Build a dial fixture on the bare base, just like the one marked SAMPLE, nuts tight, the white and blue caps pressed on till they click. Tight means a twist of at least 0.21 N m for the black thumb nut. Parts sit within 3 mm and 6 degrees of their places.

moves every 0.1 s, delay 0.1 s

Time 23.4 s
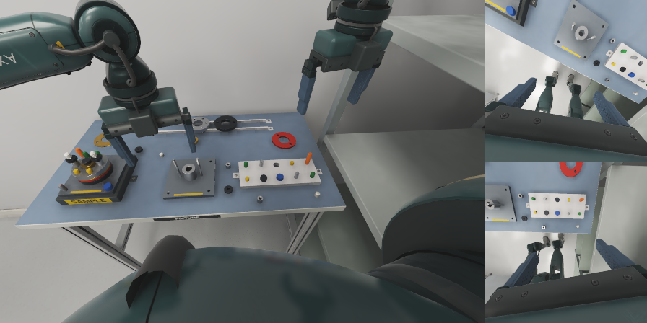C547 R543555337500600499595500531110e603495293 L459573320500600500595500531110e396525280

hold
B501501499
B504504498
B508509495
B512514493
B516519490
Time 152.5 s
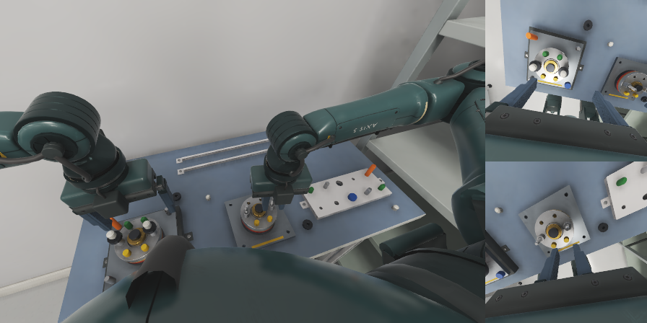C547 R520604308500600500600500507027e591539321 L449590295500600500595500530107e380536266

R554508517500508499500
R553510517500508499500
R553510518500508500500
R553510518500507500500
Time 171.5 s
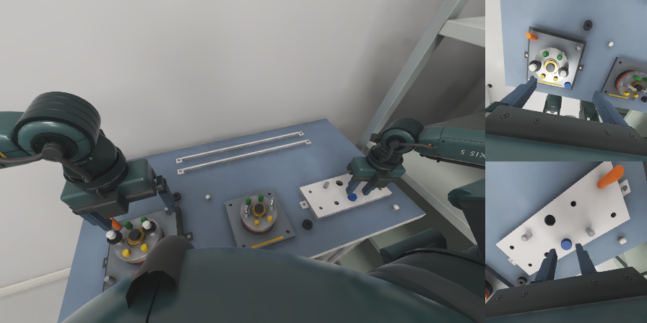C547 R584623329500600499600500496036e627540274 L449590295500600500595500530107e380536266

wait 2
R500509500
R501518500
R501520500
R501516500
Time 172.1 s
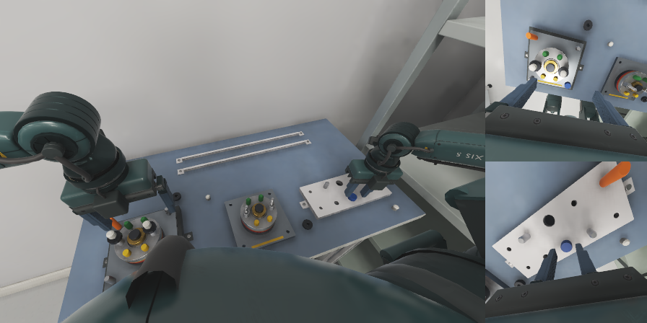C547 R584626329500600499600500496036e627540275 L449590295500600500595500530107e380536266

R500508500
R500503500
hold
R500500500500500501463
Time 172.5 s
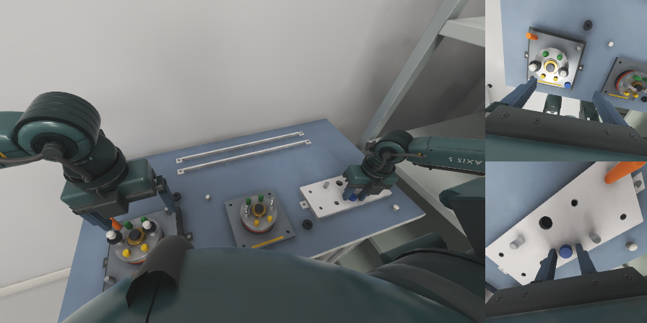C547 R584631329500600499600500496036e626541277 L449590295500600500595500530107e380536266

hold
R501500500500500500500
R500500500
hold
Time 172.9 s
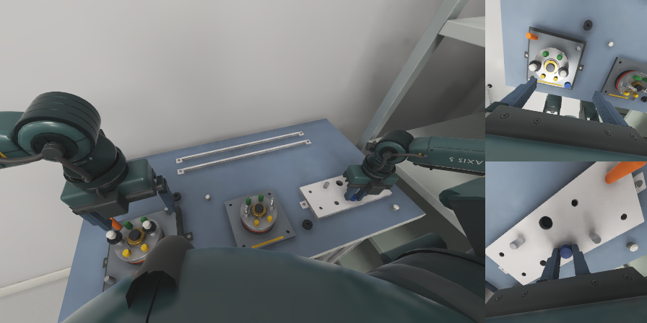C547 R584631329500600499600500496023e626541277 L449590295500600500595500530107e380536266

hold
hold
R500487500
R498474499
R489465495500498500500
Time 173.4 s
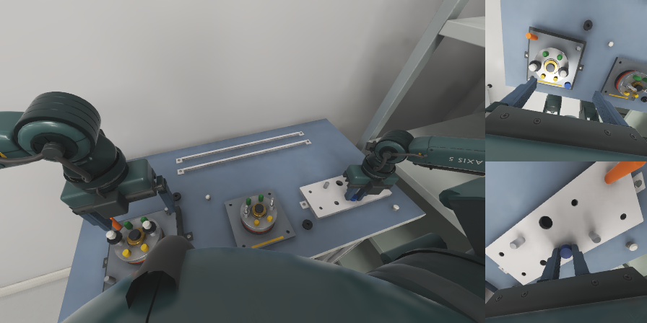C547 R584629329500600499600500496022e626541276 L449590295500600500595500530107e380536266

R478465489499496500500
R466475484499494500500
R457488479500492500500
R453497477500491500500
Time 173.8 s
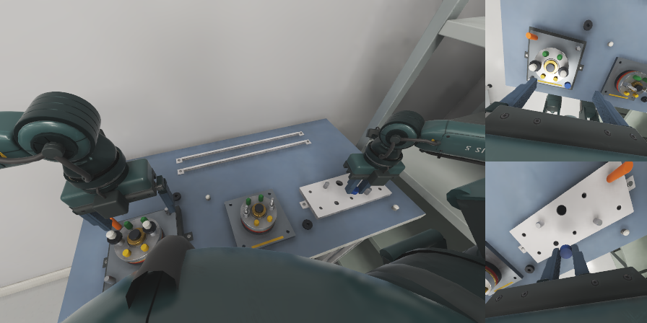C547 R576616325500600499600500501022e627540274 L449590295500600500595500530107e380536266

R453499477500491500500
R453500477499491500500
R452500477500491501500e481502542
R453500477500491501500e475501544
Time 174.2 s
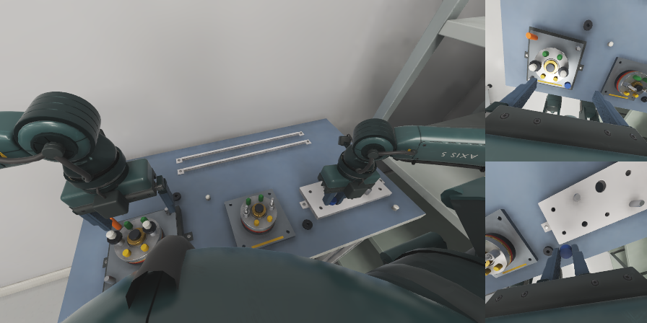C547 R556615315501600499599499514022e623541286 L449590295500600500595500530107e380536266

R454501478500491500500e469502548
R458509478499492500500e465507546
R464517482499494501500
R476522488500496501500 L500500500
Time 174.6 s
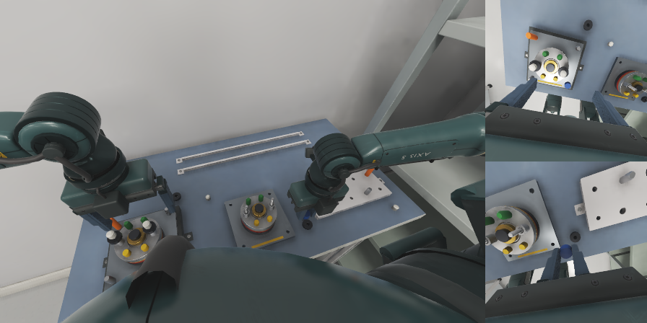C547 R538616306501600499596499526022e610543306 L449590295500600500595500530107e380536266

R488522494
R496516498500499500500
R499510500
R500505500
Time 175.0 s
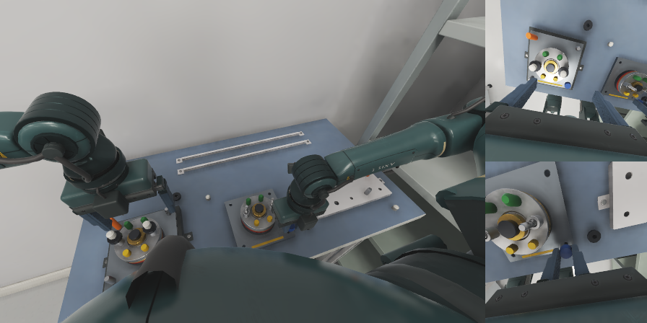C547 R531624303501600499595500530022e602547313 L449590295500600500595500530107e380536266

hold
hold
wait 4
R500504500
R500507500
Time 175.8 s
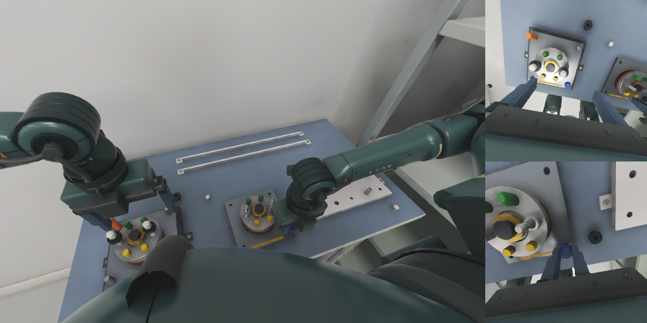C547 R531626303501600499595500530022e602548313 L449590295500600500595500530107e380536266

R500508500
R500508500
R500508500
R500508500
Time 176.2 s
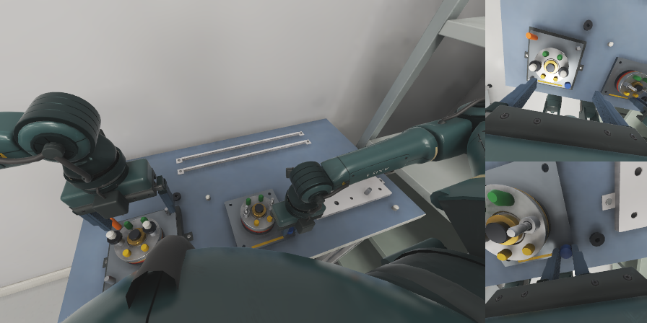C547 R531629303501600499595500530022e601550313 L449590295500600500595500530107e380536266

R500509500
R500508499
R500507500
hold
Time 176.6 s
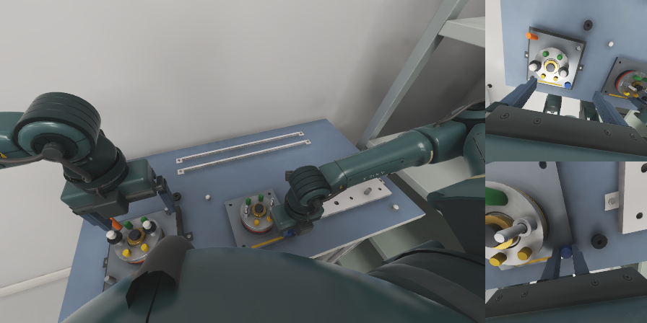C547 R531631303501600500595500530022e601551314 L449590295500600500595500530107e380536266

hold
R500503500
R500499500
hold
hold
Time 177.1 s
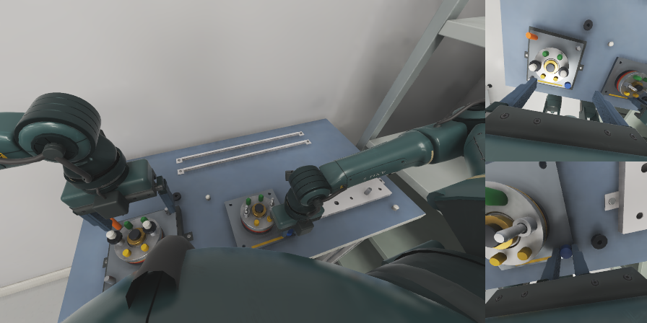C547 R531631303500600499595500530022e601551313 L449590295500600500595500530107e380536266

hold
hold
hold
R500498500500500500515
R500498500500500500509
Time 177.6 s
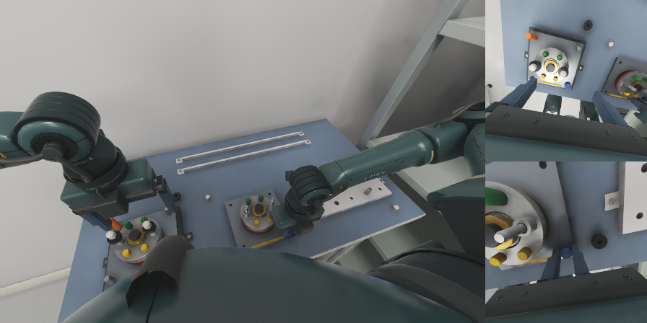C547 R531631303500600499595500530024e601551313 L449590295500600500595500530107e380536266

hold
hold
R500501500
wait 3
R501486500 L492500498
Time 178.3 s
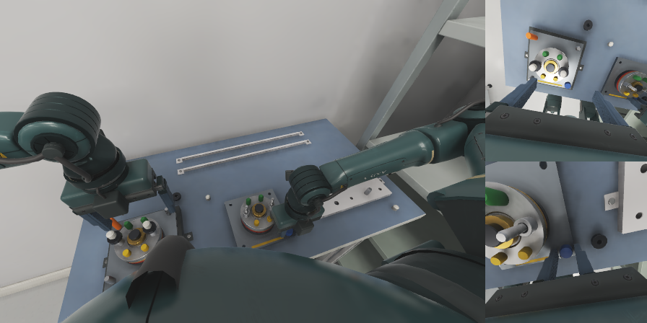C547 R531631303500600499595500530031e601551313 L449590295500600500595500530107e380536266

R503474503500500500494 L485500496
R513470514 L485500495
R525476526 L489500496
R535486535
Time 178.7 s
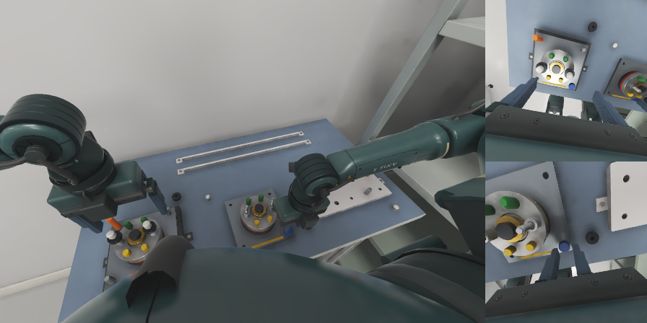C547 R533622305500600499595500531025e605546311 L445590294500600500595500530107e378537261

R538496538
R538500539
R538501540 L499500500
R537501539
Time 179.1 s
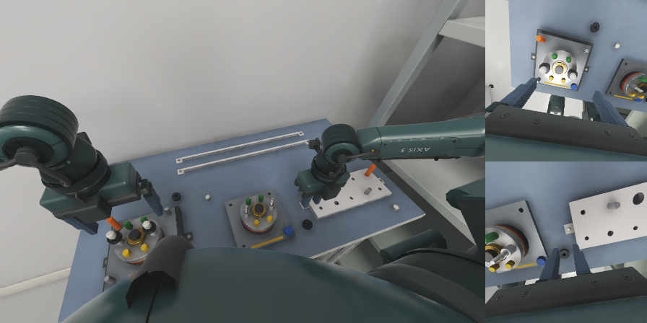C547 R548619320500600499595500530025e616542298 L444590293500600500595500530107e376537260

R536501537
R529500529
R521500521
R513500514
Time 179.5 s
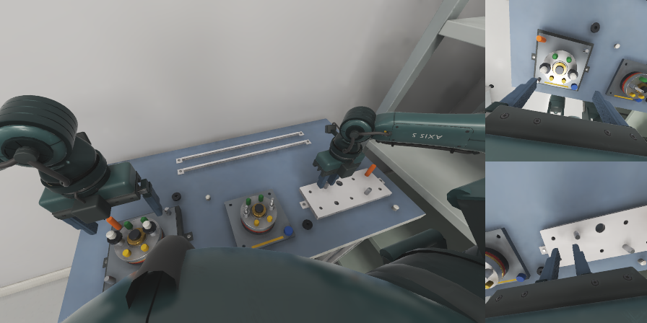C547 R562619335500600499595500530025e620541292 L443590293500600500595500530107e376537260

R508500509
R504500504
hold
hold
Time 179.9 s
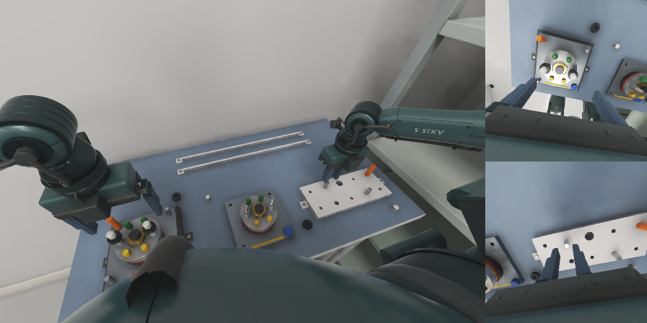C547 R566619339500600499595500530025e620541292 L443590293500600500595500530107e376537260

hold
hold
R500509500
R501518500
R501519500e497501506
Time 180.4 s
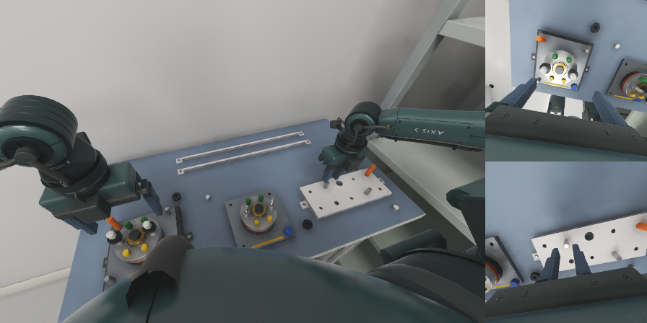C547 R567620339500600499595500530025e620542292 L443590293500600500595500530107e376537260

R501514500e497499505
R500511500
R499510500
R500507500
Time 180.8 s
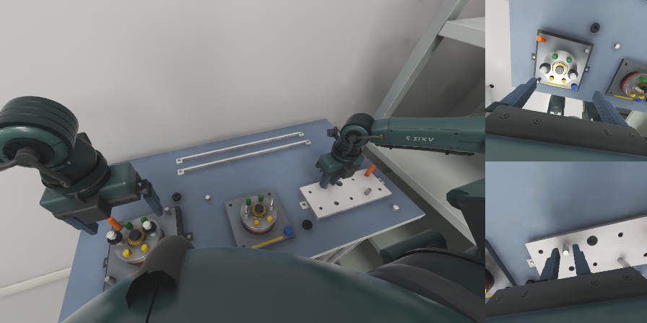C547 R567628339500600499595500530025e619542294 L443590293500600500595500530107e376537260

hold
hold
R500499500500500500475
hold
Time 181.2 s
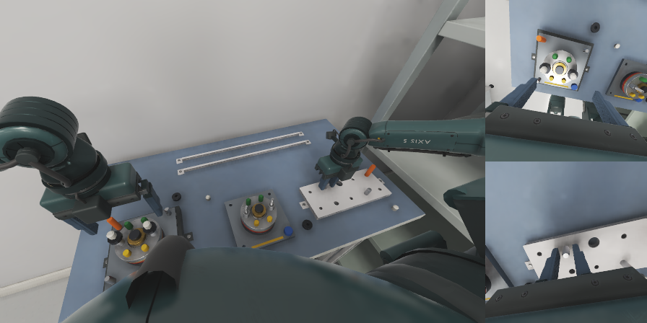C547 R567629339500600499595500530025e618543294 L443590293500600500595500530107e376537260

hold
hold
hold
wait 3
R500487500
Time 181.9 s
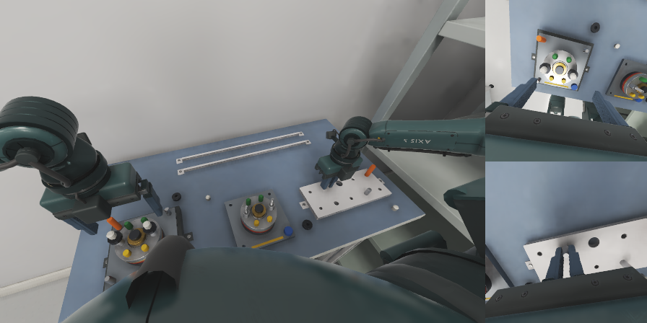C547 R567629339500600499595500530011e618543294 L443590293500600500595500530107e376537260

R498474499
R489465493
R479463486
R469473478
